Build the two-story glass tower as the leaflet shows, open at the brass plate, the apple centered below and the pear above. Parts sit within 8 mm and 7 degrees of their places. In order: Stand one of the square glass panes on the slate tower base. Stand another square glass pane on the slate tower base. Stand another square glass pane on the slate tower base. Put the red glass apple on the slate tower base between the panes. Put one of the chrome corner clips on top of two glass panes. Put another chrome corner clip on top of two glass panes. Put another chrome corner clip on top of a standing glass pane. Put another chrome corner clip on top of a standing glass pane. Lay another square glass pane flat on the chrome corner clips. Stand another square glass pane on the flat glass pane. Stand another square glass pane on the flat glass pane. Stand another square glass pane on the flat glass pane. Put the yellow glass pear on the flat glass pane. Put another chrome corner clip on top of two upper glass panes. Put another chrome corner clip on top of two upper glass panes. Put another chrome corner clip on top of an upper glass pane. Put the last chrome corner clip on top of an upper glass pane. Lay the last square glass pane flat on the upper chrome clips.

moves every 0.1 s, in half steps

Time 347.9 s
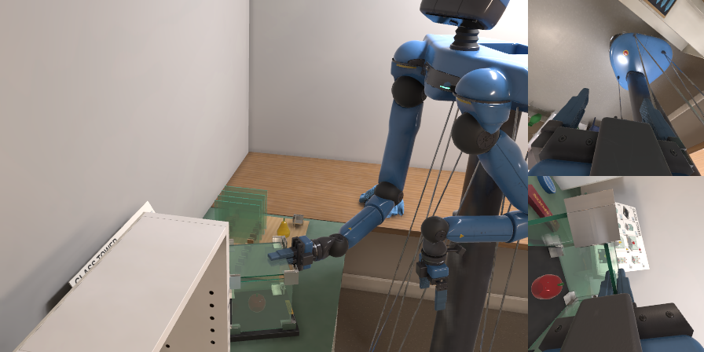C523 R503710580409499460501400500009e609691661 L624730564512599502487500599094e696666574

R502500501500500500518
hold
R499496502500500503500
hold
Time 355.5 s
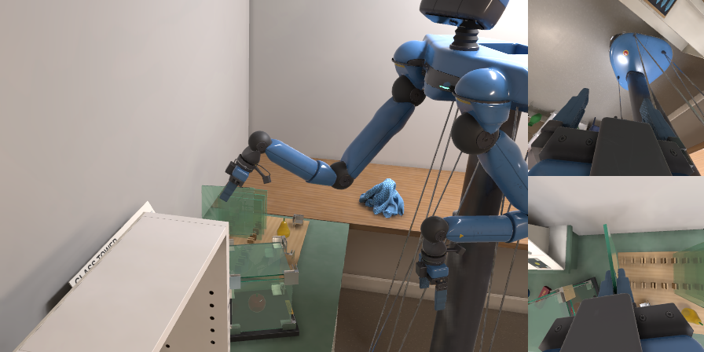C523 R464688640449586496503506600009e565674660 L624730564512599502487500599094e696667574

R506432408509492502500
R508430412512494504500
R511430412513496505500
R516432411515498504500
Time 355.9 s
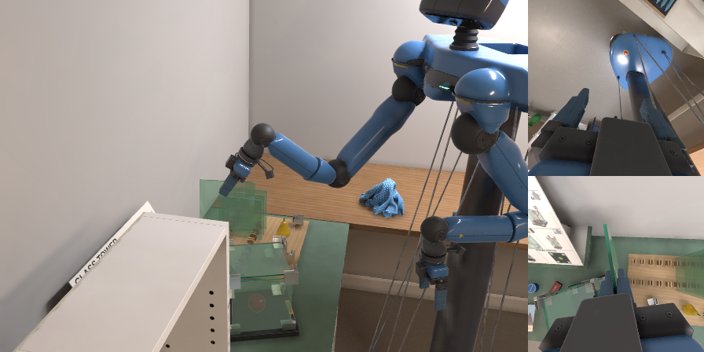C523 R466673620447584503499496600009e560667647 L623730564512599502487500599094e696667574

R519436411515498504500
R524446404512498504500
R529458398508498503500
R533472396503496500500
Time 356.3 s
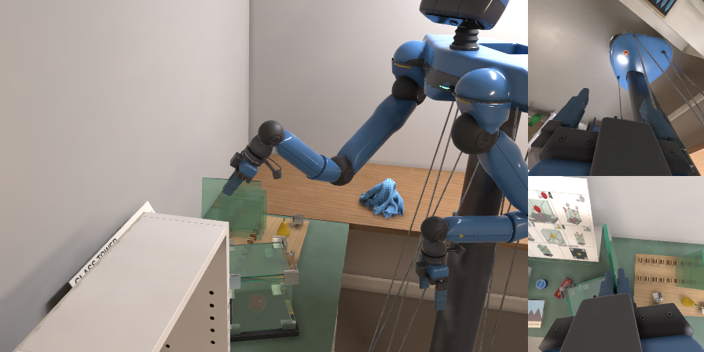C523 R471663598445583509498487599009e559658632 L624730564512599502487500599094e696667574

R539484396498494496500
R544494395495492493500
R549500396493490492500
R556504396492490491500
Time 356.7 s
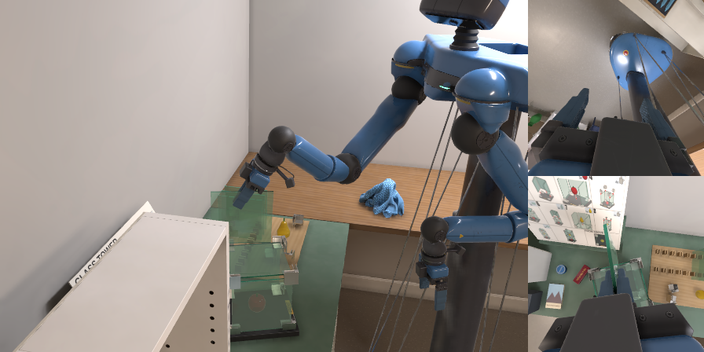C523 R480663574449586503491492599009e561651621 L623730564512599502487500599094e696667574

R559508402490492490500
R555510416490492490500
R547512433492492491500
R532522459495496493500
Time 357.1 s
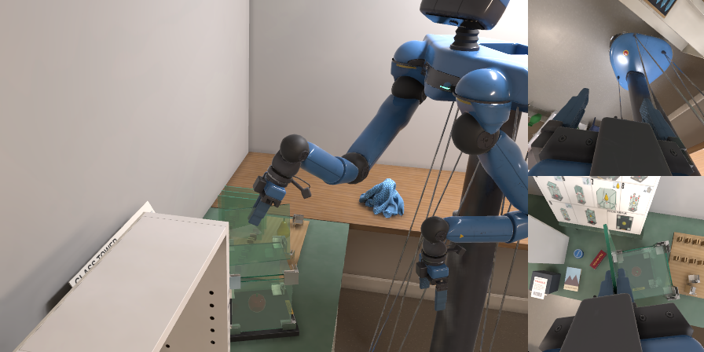C523 R492666556456589494485499599009e566648614 L624730563512599502487500599094e696667574

R516530482498498496500
R505522497498498499500
hold
hold
